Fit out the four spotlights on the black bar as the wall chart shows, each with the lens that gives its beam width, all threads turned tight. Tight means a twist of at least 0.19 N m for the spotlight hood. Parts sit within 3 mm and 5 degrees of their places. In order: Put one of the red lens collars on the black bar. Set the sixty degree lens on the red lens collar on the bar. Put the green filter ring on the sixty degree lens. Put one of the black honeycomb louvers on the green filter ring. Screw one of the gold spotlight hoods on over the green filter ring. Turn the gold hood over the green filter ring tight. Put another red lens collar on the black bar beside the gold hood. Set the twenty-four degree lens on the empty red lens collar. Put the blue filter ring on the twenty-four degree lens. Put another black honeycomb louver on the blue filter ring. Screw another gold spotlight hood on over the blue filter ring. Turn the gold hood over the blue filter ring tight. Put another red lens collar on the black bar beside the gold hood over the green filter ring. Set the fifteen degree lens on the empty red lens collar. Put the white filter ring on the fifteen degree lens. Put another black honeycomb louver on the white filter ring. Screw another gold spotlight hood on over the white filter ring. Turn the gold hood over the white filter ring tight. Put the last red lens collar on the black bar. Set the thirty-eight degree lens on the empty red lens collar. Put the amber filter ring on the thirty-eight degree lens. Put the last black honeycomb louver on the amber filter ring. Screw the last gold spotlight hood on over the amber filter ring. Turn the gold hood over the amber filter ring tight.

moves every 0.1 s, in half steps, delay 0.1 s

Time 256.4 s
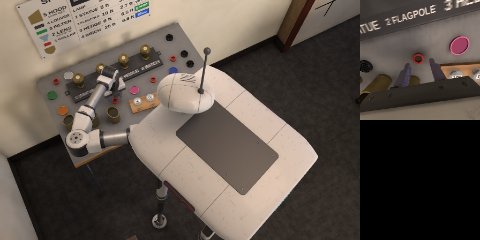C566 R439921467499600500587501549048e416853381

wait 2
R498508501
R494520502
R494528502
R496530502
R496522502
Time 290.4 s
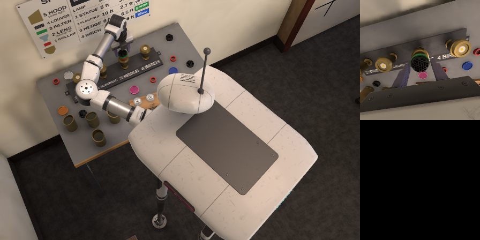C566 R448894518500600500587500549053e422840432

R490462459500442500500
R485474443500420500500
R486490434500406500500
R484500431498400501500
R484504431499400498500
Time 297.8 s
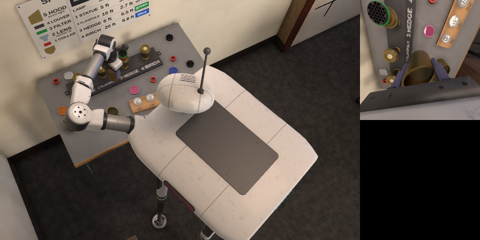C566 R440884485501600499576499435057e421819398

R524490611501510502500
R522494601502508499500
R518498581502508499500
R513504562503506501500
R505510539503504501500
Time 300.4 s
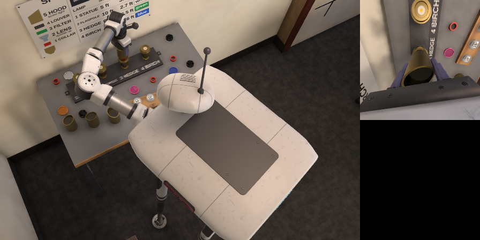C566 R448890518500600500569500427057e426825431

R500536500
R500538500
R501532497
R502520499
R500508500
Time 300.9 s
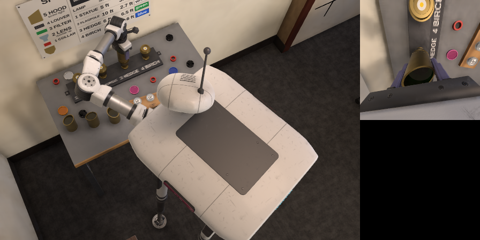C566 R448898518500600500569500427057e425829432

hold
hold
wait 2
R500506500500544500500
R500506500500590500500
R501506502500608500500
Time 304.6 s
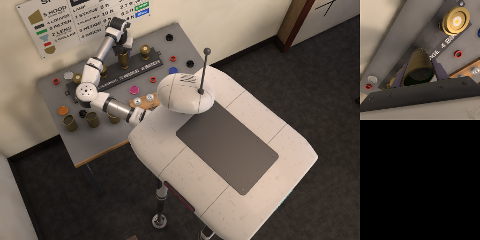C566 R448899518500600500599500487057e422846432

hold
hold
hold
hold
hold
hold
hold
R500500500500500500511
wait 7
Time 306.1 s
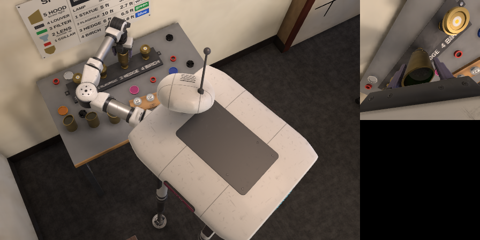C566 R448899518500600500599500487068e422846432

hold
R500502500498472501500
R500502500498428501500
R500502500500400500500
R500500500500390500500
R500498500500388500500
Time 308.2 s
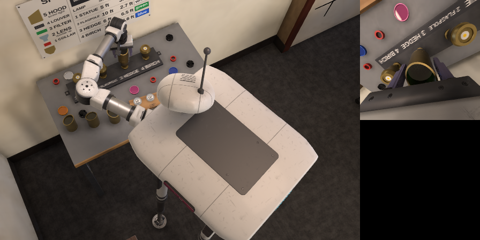C566 R448899518500600500404500473068e423838432

R500498500498390501500
R500500500501390502500
R500500500501390502500e502488499
R500500500500390500500
R500500500500390500500
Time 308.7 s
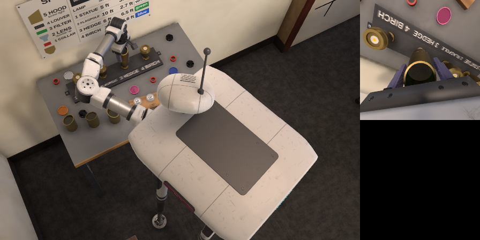C566 R448899518500600500474500404068e423834432

R500500500498390501500
R500500500498390501500
R500500500500390500479
R500500500500418500500
R499500498500462500500
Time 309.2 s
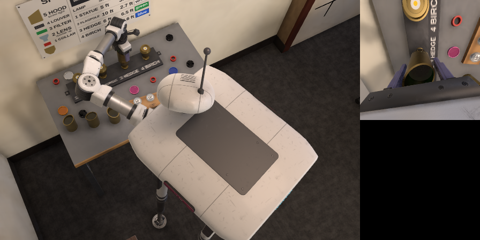C566 R448899518500600500569500428068e425828432

hold
hold
hold
hold
hold
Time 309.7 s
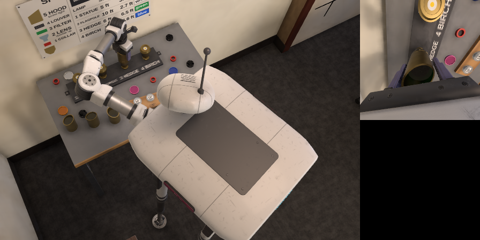C566 R448899518500600500580500440058e425827432

hold
hold
R500500500500546500500
R500500500500592500500
R500500500500608500500
R500500500500608500500e492524497
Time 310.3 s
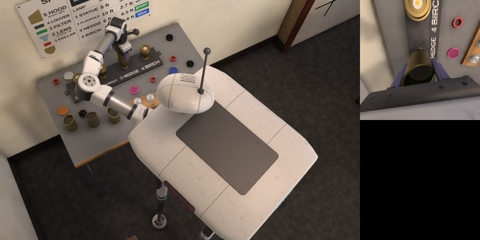C566 R448899518500600500556500417057e425829432

R500500500499610498500
R500500500499610498500
R502500499499610498500
R502500499499610498500
R502500499499612498500
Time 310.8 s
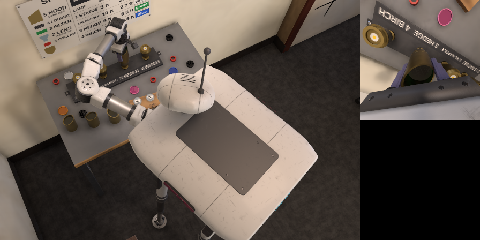C566 R448900518499600500459500409057e423834432

R502500499499610498500
R502500499499610498500
R502500499499610498500
R502500499499610498500
R500500500499610498500
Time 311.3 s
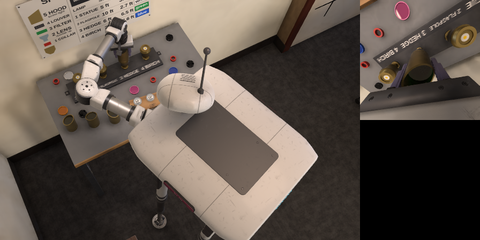C566 R448900518499600501401499488057e422838431

R500500500499610498500
R500500500497610499500
R500500500497610499500
R500500500497610499500
R500500500497610499500
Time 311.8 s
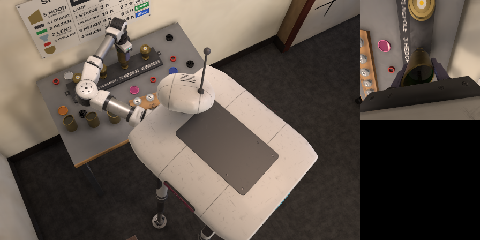C566 R448900518499600501439499579057e422841431

R500498500497612499500
R500498500497612499500
R500498500497610499500
R500498500497610499500
R500498500498610501500e500516506
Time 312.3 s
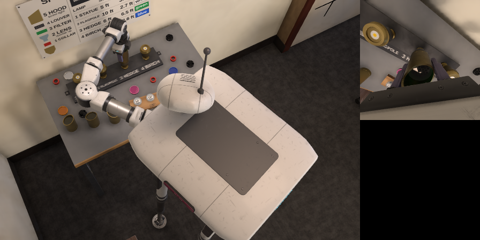C566 R448900518500600501527499596057e422843431

R500498500498610501500
R500498500498610501500
R500498500498610501500
R500498500500602500500
R501498502500564500500
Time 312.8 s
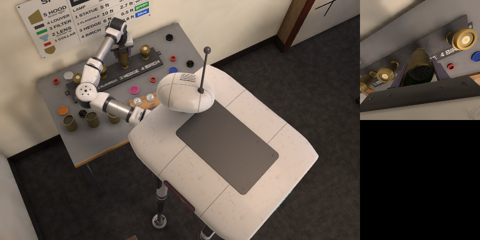C566 R448900518500600500599500517057e421846432

R501498502498524501500
hold
hold
R500500500500500500500
hold
hold
hold
R500500500
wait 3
R500500500500500500511
hold
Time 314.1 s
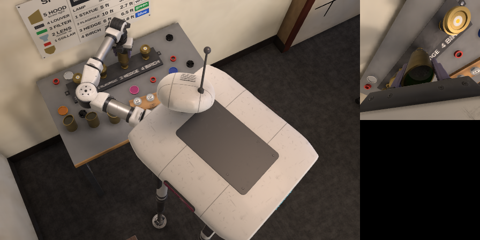C566 R448900518500600500599500488057e422847432

hold
hold
hold
R500500500500474500500
R501498502498432501500
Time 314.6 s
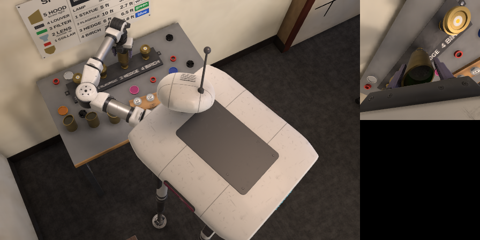C566 R448900518500600500599500490068e422847432

R501498502498408501500
R500500500500400500500
R500502500500400500500
R500500500500400500500
R500500500500400500500
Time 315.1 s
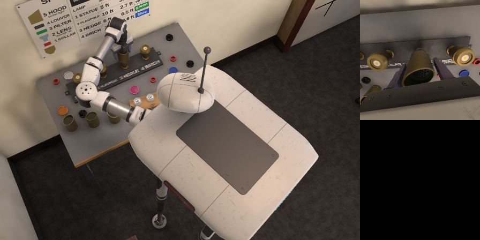C566 R448900518500600500572500569068e422845432

R500500500500400500500e500500500
R500500500500400500500
R500500500498400501479
R500498500498426501500
R500500500501466502500
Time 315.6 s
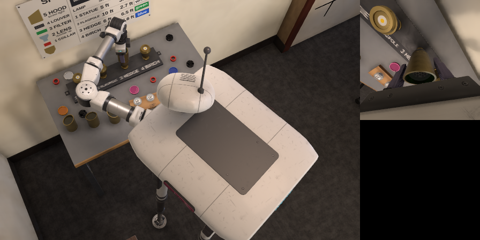C566 R448900518500600499489501599068e422844432

hold
hold
hold
R500502500499536498500
R500502500499572498500
R500502500499586498500
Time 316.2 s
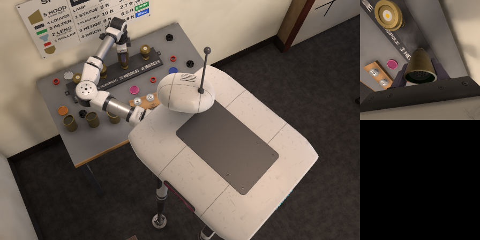C566 R448900518500600500492500600057e422843432

R500502500499582498500
R500502500499566498500
R500502500499548498500
R500502500499540498500
R500502500499538498500
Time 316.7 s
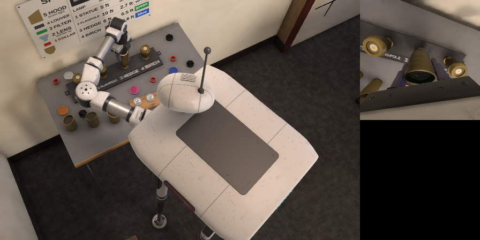C566 R448900518500600500551500586057e422844432

R500502500499538498500
R500502500499538498500
R500502500499538498500
R500502500499536498500
R500500500500498500500
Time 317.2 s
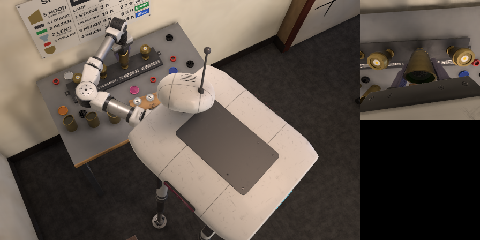C566 R448900518500600500580500560057e422845432

hold
hold
hold
hold
R500500500500498500514
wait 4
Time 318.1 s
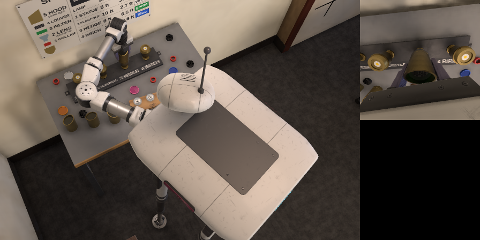C566 R448900518500600500580500560057e422845432

hold
hold
hold
R500488500
R500470500499500498500
R500440500
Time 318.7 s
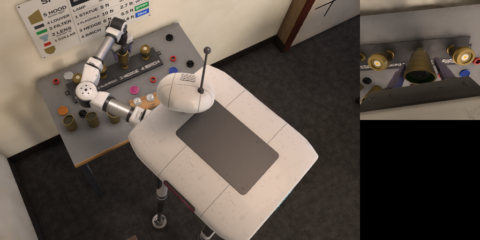C566 R448899518500600500579500561071e422844432

R500416500500500500477
R503394501
R510388504
R544424512498502501500
R580474521498506501500
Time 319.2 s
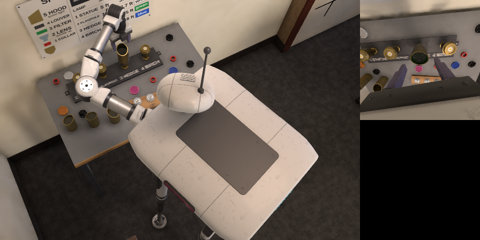C566 R449875518500600501579500561071e424832433

R599526526500508500500
R601560525500506500500
R599576524500506500500
R599576524500506500500
R599574524500506500500
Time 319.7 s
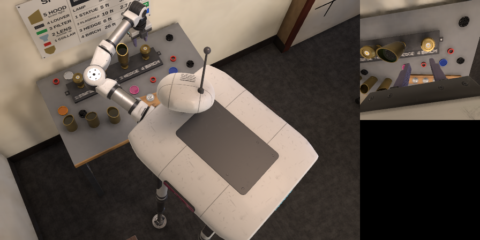C566 R473882525500600500583501556048e431834446

R599574526502508499500
R599574526501508497500
R597574525499506498500
R589576522500506500500
R577576518
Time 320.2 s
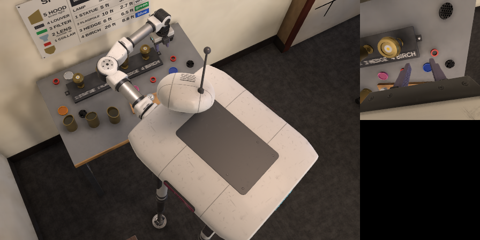C566 R497900531500600499586500551048e443843463

R553572513502504499500
R529564507
R510546502
R503528501
hold
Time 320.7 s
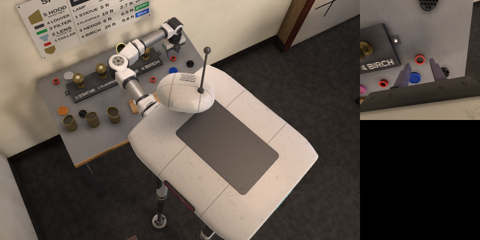C566 R512920535500600500587500548048e451852470

R500504500
hold
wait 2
R501508497
R503516497
R500524496500502500500
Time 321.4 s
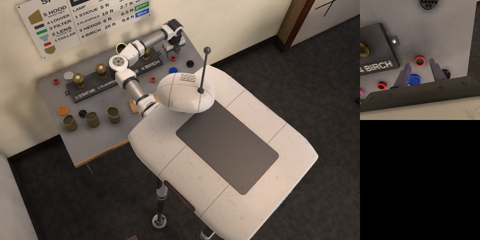C566 R512922535500600500588500548048e451853470

R501526497
R501522497
R500512500
R500506500
R500502500
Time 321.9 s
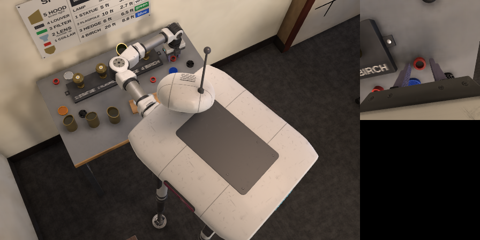C566 R512928534500600500588500548048e451856470

hold
R500498500500500500476
R500500500
hold
R500502500
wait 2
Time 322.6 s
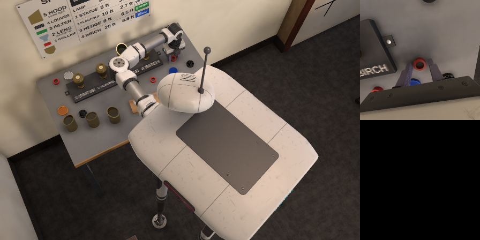C566 R512928534500600500588500548034e451856470

hold
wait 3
R500486500
R500468500
R500440500
R496416500
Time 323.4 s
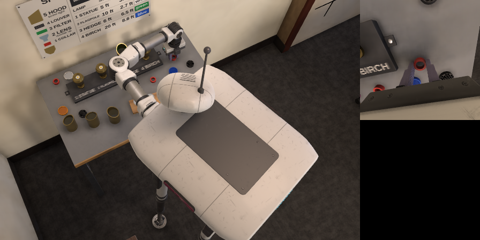C566 R512925534500600500588500548030e451854470

R478396500e483456485
R454394499500498500500
R421416498
R395444498498498501500
R384466498
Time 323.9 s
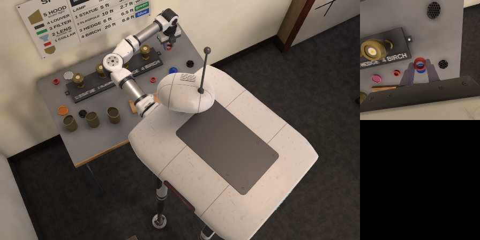C566 R503900534500600501588500548030e445843465

R389480498500498500500
R409498499
R432514498500498500500
R463522500
R487522501
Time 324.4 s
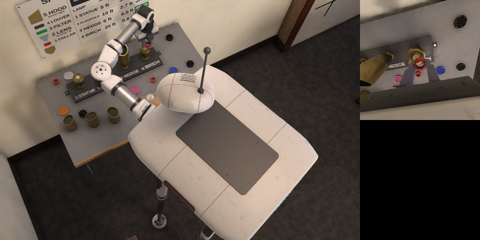C566 R477897533500600500587500550030e435842453

R500514500
hold
R500500500
hold
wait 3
R500510500
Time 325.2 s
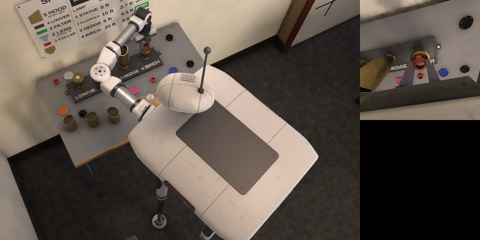C566 R475900533500600500587500550030e434843453

R499518503
R499518503
R500512500
hold
hold
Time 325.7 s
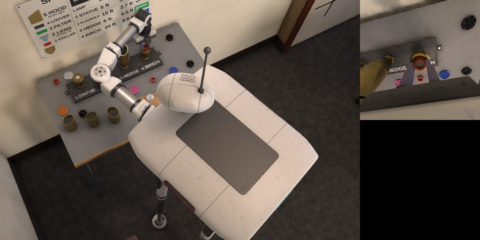C566 R475903533500600500587500550030e434845453

hold
hold
hold
R500504500500500500514
hold
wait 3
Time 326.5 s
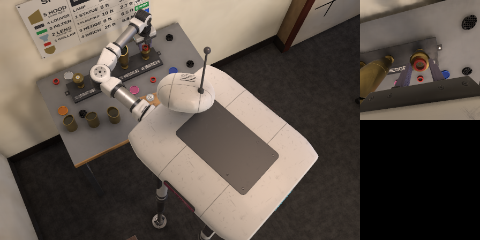C566 R475904533500600500587500550044e434845453

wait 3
R500486500500500500512
R500470496
R507452480
R517446458500502500500
R530474427500504500500
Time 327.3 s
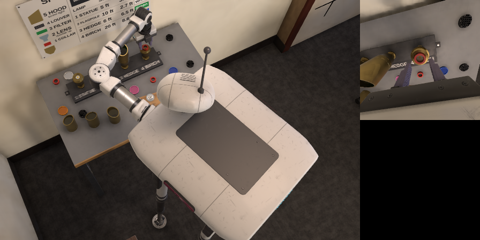C566 R476896530500600500587500550053e433842452

R541512401498504501500
R546536390498504501500
R546542390499504498500
R546544390499504498500
R546544390497506499500e478522462
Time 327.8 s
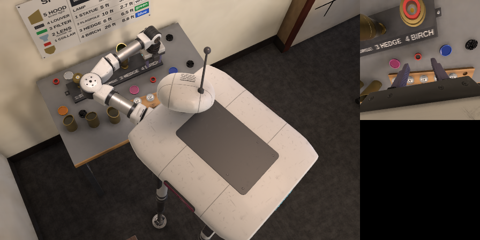C566 R487901504500600501588500547056e426841440

R545544395e483524470
R540542403499504498500e487522473
R533538422500504500500e491518482
R525534440e497516493
R516528465e497514497
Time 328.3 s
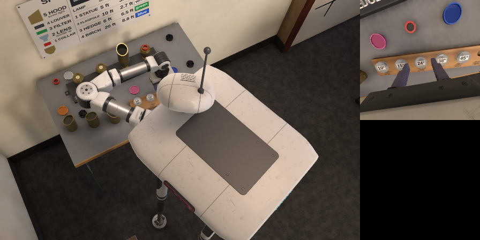C566 R498912479500600501590500543056e422846432

R507522486e497512499
R502512495
hold
hold
hold
hold
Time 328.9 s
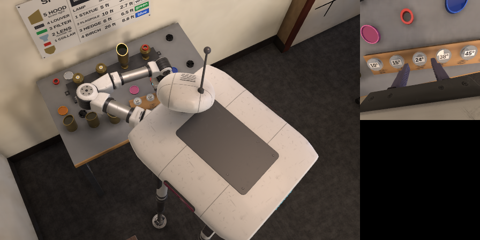C566 R499916476500600500590500543056e421849432

R499510503
R499520503500502500500
R499528503
R499530503
R499524503
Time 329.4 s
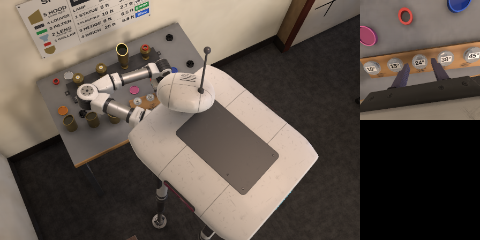C566 R499920476500600500591500542056e422850432

R500512500500500500479
R500506500
hold
R500502500
hold
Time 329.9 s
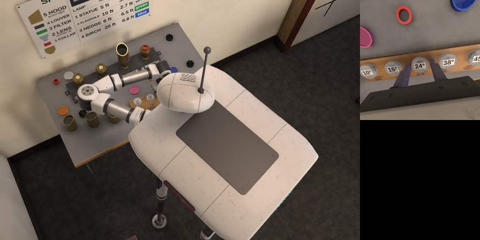C566 R499923477500600500591500542042e422852432

hold
hold
R500500500500500500493
R500500500500500500504
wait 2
R500490500
R500474500
R499450503
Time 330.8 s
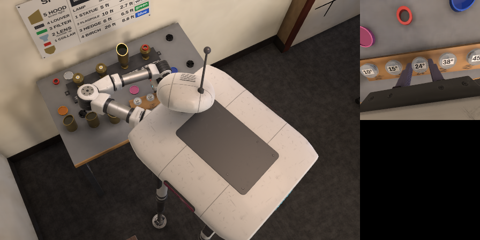C566 R499922477500600500591500542041e422852432

R497430508
R488416529500498500500e502464499
R478414552
R467434578497496499500
R460456597
